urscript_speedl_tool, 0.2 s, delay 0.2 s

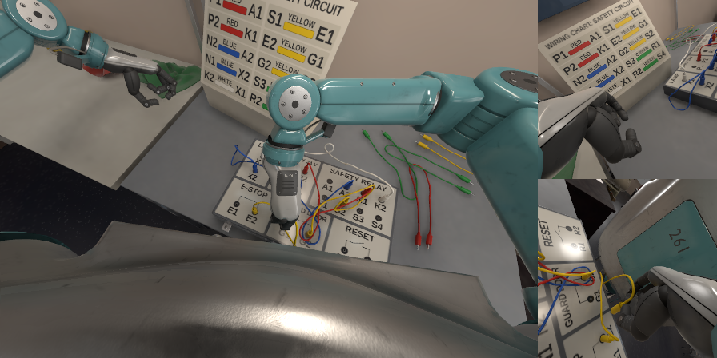R 17 375 108, -19 98 2, 7 3 -100, 0, tips 17 36 107, 20 53 109, 7 45 63. L -283 344 398, 16 96 -23, -71 -5 -70, 9, tips 18 -30 106, 18 -65 108, 6 -43 74. Base. Camera 1355, 0 90 44, 100 0 0

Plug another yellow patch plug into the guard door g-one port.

speedl(in_tool([0.037, 0.025, 0.077, -0.12, 0.15, -0.28]), a=5) # right
rq_move(254) # right
set_thumb([0.000, 0.000, 0.000]) # right
set_index([0.000, 0.000, 0.000]) # right
set_middle([0.000, 0.000, 0.000]) # right
speedl(in_tool([-0.055, -0.002, -0.007, 0.07, -0.09, -0.08]), a=5) # left
rq_move(230) # left
set_thumb([0.000, 0.000, 0.000]) # left
set_index([0.000, 0.000, 0.000]) # left
set_middle([0.000, 0.000, 0.000]) # left
set_base([0.000, 0.000, 0.00])
